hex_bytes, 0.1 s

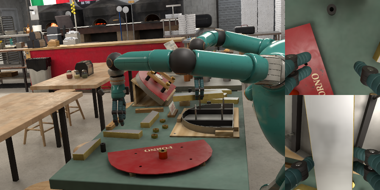R 238 377 1574, 0 99 15, -3 15 -99, 51, tips 0 -33 145, 12 35 147, -12 35 147. L -117 393 1305, 0 100 0, 15 0 99, 62, tips 0 41 146, 12 -39 147, -12 -39 147. Base. Camera 522, -2 22 97, 100 8 0

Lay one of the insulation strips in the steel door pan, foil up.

800800800800800800B538008008008008008008008008008008008008008008008118008008008008008008008008007EB7E977B
